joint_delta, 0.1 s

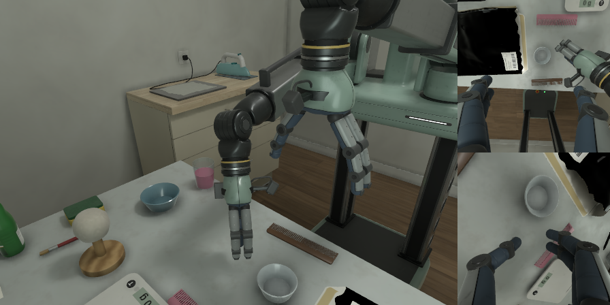R joints -9 82 213 16 -65 -45, 729 3 83, 25 29 -93, 59 71 38, 39, tips 0 -29 146, 12 28 147, -12 28 147. L joints -5 102 223 0 -103 95, 676 120 293, 0 0 -100, 0 -100 0, 126, tips 0 75 145, 12 -74 147, -12 -74 147. Torso joints 639. Camera 1027 316 509, -60 -67 -44, -73 68 -5

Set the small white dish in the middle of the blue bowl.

R474495472496507527501t500500500i500500500m500500500 L530500500500500470500
